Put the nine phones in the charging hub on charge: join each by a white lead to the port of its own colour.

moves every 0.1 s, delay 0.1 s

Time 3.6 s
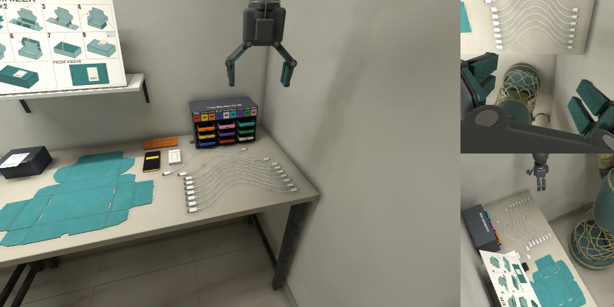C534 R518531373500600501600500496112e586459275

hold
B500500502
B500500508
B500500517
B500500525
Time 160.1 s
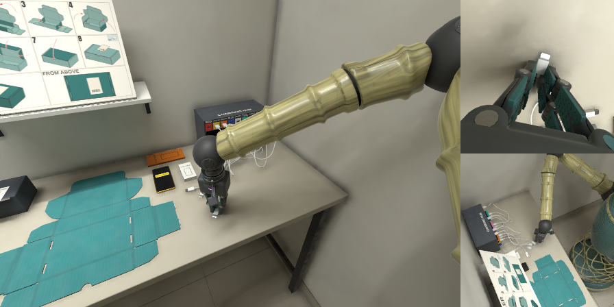C534 R491624364504599516404499528015e594509335

R518478507500506500500
R523475509500513499500e520490485
R527472511499522499500e519488483
R531469513499529500500e517484480
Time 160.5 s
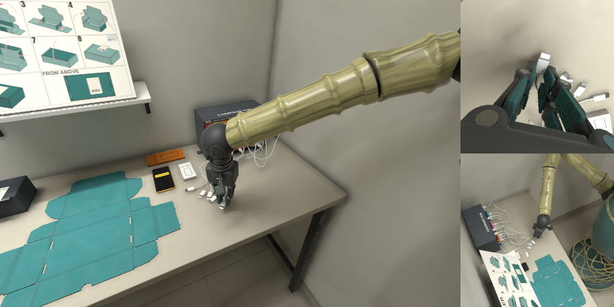C534 R500614368507599516409500541015e602505329

R530469517500533499500e512483481
R527471520500535499500e506484484
R525474523500536499500e501485487
R523475524500537499500e498487490
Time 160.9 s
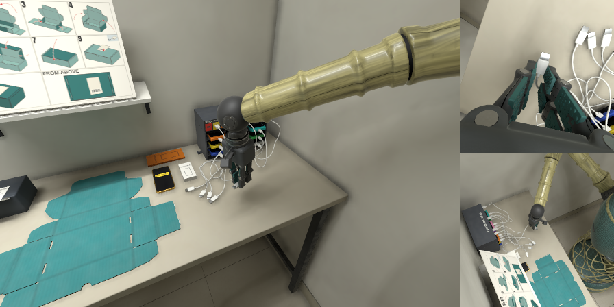C534 R515600377513599509447500585015e606498321

R521476525500537499500e495489492
R520478526500536499500e494490494
R519481527501536499500e492492497
R518484529501536499500e490494500
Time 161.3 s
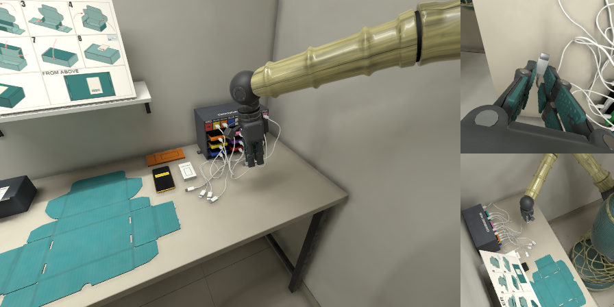C534 R524590389516599500501500600015e604494319

R516487533500536499500e487497504
R515489536500536499500e485500507
R513492538501536499500e483503510
R513494540501535500500
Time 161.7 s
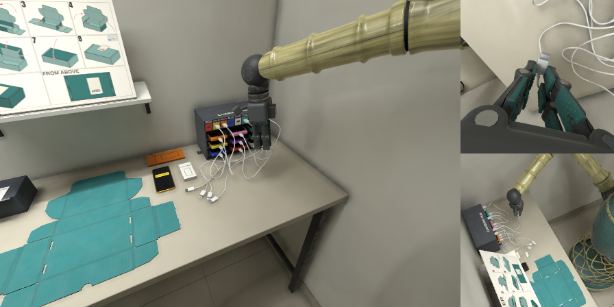C534 R531584404514599491554500584015e598494322

R513495543501534500500
R512496545501533499500
R508497541501526499500e481515520
R504499537501519500500
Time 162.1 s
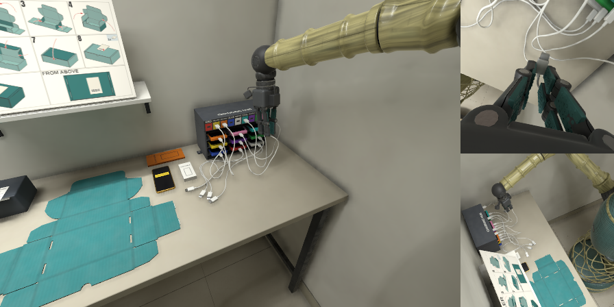C534 R536583421509599485585500553015e589499330

R499502533501510500500
R494503530
R490504527
R490504523
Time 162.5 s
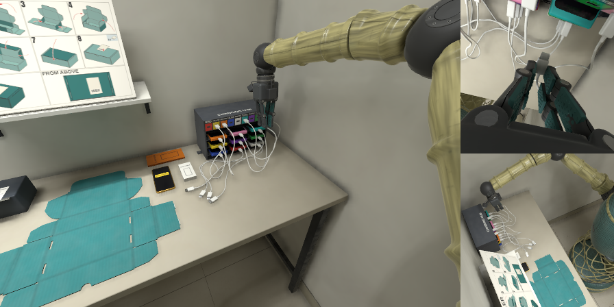C534 R534584437507599485591500541015e580507338

R491503519500500500500
R492503515
R495502509
hold
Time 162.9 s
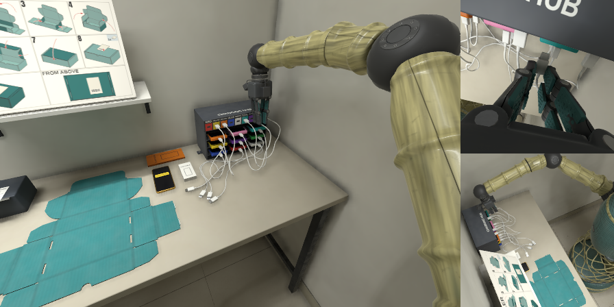C534 R531585444507598484591500541015e573513343

R500499499501500500500
hold
hold
hold
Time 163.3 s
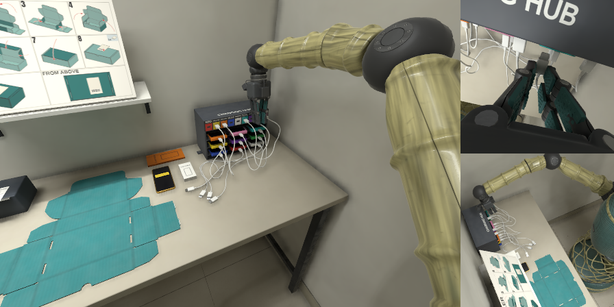C534 R531585444507599485591500541015e573512342

R497500502499500500500
R495500505
R495500506499500499500
R497500504
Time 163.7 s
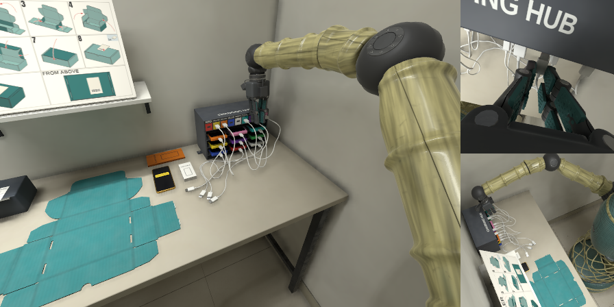C534 R530585445507598484591500541015e571515344

R498500502
hold
hold
hold
hold
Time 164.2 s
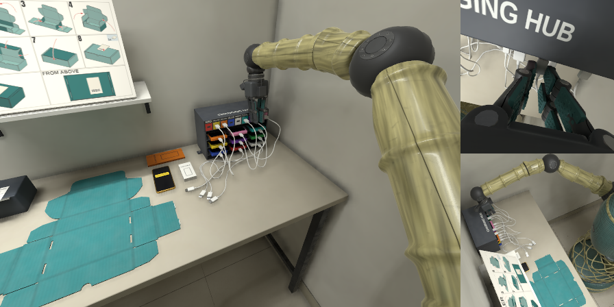C534 R529585446508598484591500541015e570515345

R498499501
R497499503
R497499504
R497499505
R497500506
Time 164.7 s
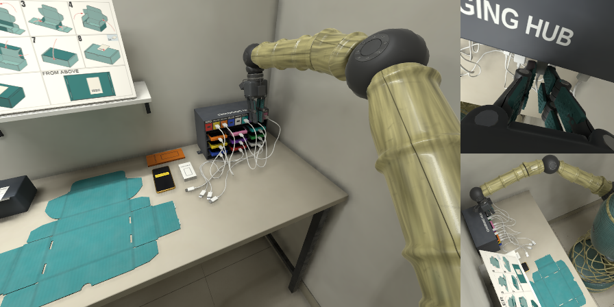C534 R528585447508598483591500541015e567517346

R496500507502500501500
R495500508503500501500
R495500509504500501500
hold
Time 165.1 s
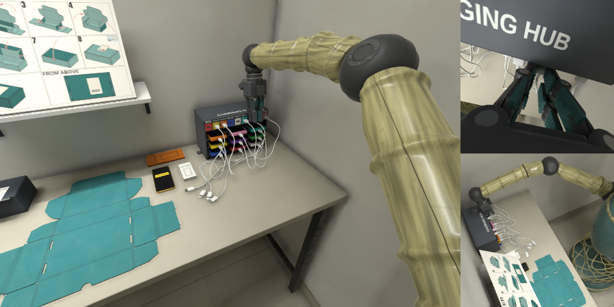C534 R528585449508598483591500541015e566518347

hold
hold
hold
hold
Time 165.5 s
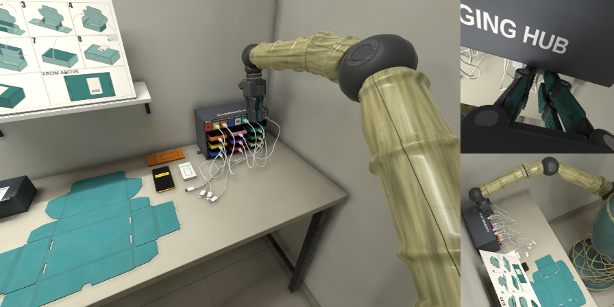C534 R528585449508598484591500541015e566518347

hold
R497499504
R498499502e507498499
R498499501
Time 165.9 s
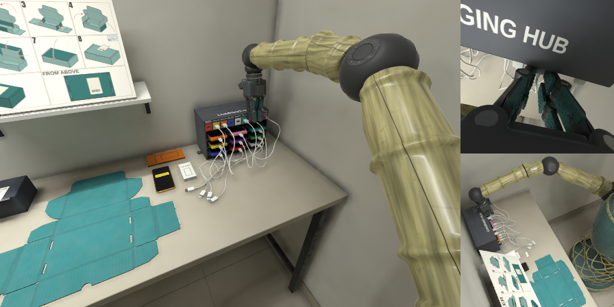C534 R528585449508599485591499541015e567518346

R499499499
hold
R499499499
hold
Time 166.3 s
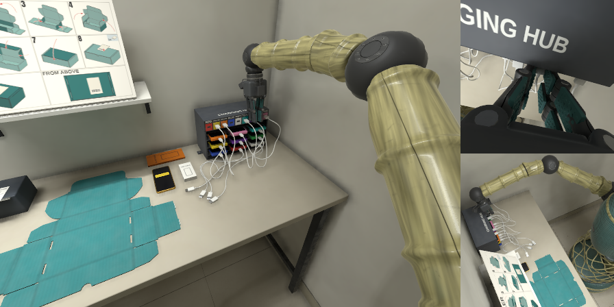C534 R528585448507599486591499541015e569517346

R500499499
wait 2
R500499499500500501510
R500499499500500501506
hold
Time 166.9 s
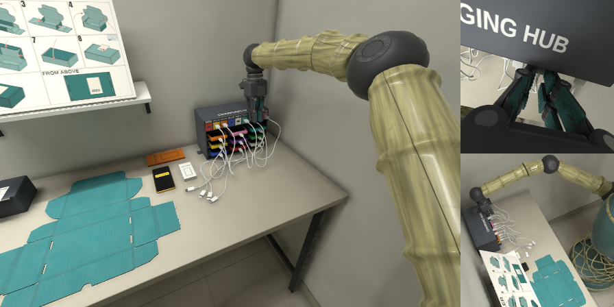C534 R528585448506599486591500541021e569517346

hold
R499496499
R501489495
R505485486
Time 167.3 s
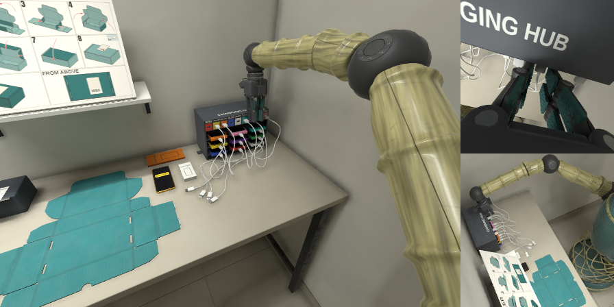C534 R528583447506599486591500541021e570515344

R510485474
R507489463500499500500
R497494456499496500500e525471476
R485500454499489500500e518476479
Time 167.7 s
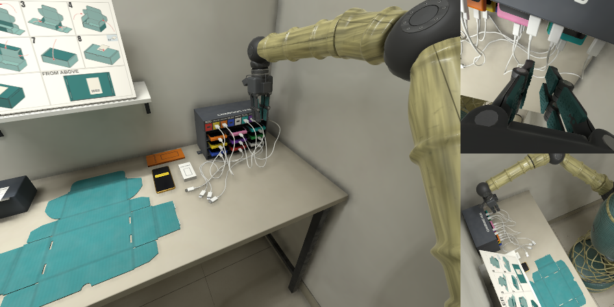C534 R530579433507599486590500543021e580503335

R476505455499479500500e512481482
R471507456499471500511e508486487
R470507457499466500500e506489489
R471507460499464500500e505492492
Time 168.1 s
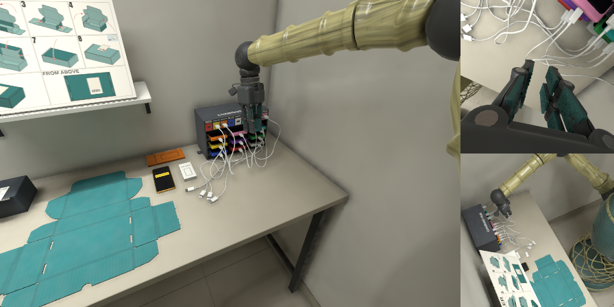C534 R519581413512599490565500576033e584495328

R472507462499464500500e505494494
R472508464499464500500e504496496
R473508464499464500500e504498497
R473508464500464500500e504499497
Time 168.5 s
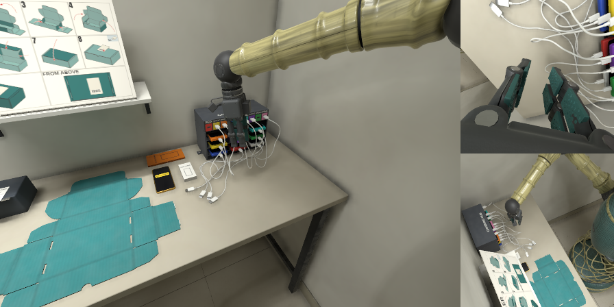C534 R506585397517599498515500599032e586493326

R474509465500464500500e504501499
R475516466499465501500
R478526470499466501500
R483535478499469500500e501515512
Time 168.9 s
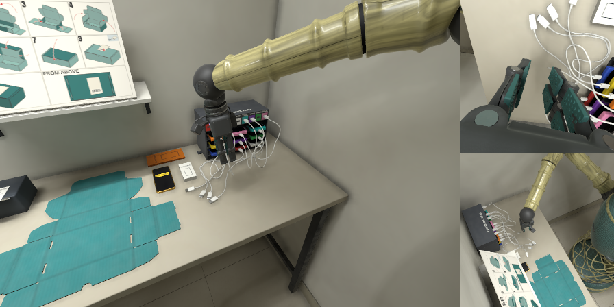C534 R494594381515599508456499590032e587494326

R490540487499473500500e502520516
R495541495500479501500e503520516
R499540498500487501500e501519515
R500534499500493500500e499516512
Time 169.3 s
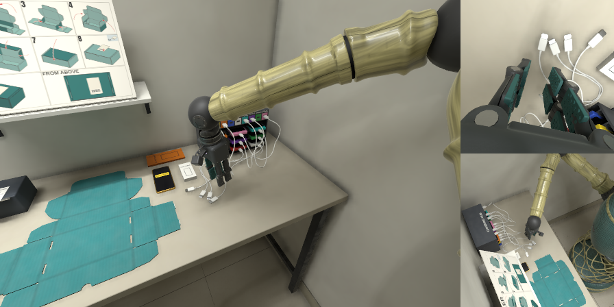C534 R492611379513599511434500575032e587503333

R500525500
R500515500
R500506500
hold
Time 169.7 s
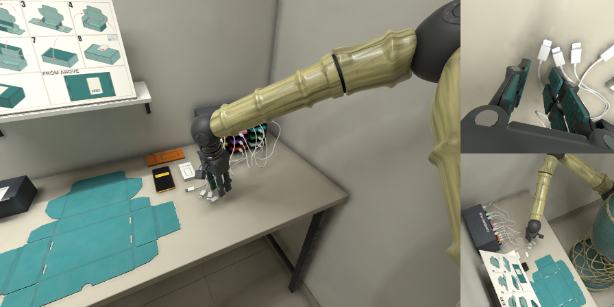C534 R493618379512599512432500574032e586506336

hold
R502506502500500500490
R504512503
R503514503
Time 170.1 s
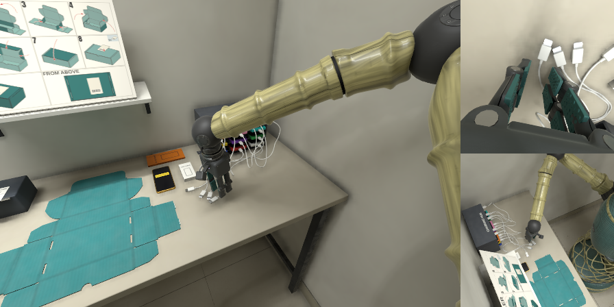C534 R493621380512599512432500574022e586507336

R501512500
R498507497
R495503495e498503503
R493501494
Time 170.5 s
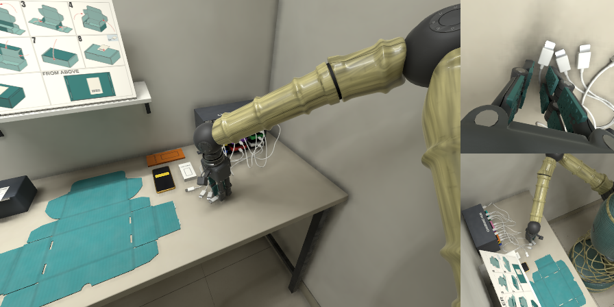C534 R492624378512599512432500574022e585509338

R493501494
hold
hold
hold
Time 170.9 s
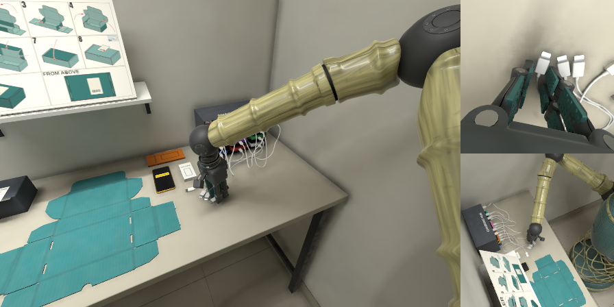C534 R491625377512599512432500574022e583509338

R500499500500500500478
hold
hold
hold
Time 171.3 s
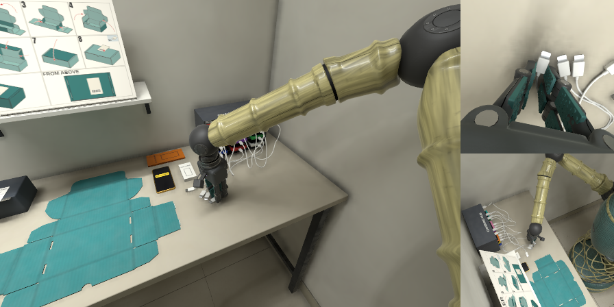C534 R491624377512599512432500574015e583509338

hold
hold
R506492499
R513483499500501500500
R522475499500506500500
